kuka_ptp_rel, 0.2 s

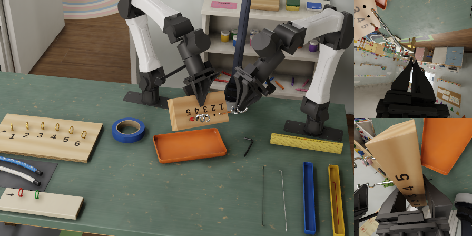R joints 56 -25 124 41 89 -80, 269 -65 172, 35 54 -77, -57 -52 -63, 45. L joints 33 -10 97 42 86 0, 369 86 251, 61 -48 -63, 58 81 -5, 6. Camera 1741 314 1218, -77 -23 -59, -30 95 1

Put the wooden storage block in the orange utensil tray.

R: GRIP(35.2)
L: PTP_REL {A1 0.52, A2 -1.46, A3 3.62, A4 -2.29, A5 -0.21, A6 2.31}
L: GRIP(0.0)
